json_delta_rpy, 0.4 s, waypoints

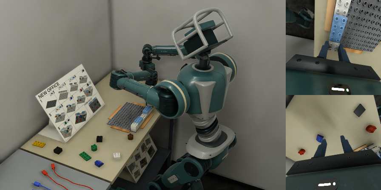R 573 -197 105, 0 -1 -100, -100 10 0, 46. L 394 -38 49, 1 0 -100, 95 32 1, 31. Base. Camera -675 1156 1103, 59 -62 -52, -72 -69 1

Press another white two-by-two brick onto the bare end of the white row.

{"right": {"position": {"x": 0.1, "y": 0.0, "z": 0.0}}, "left": {"position": {"x": -0.4, "y": -0.8, "z": -2.3}, "rotation": {"roll": -0.1, "pitch": 0.0, "yaw": -0.4}, "grip": 0.00}, "base": {"forward": 0.0, "left": 0.1, "turn_left": 0.0}}
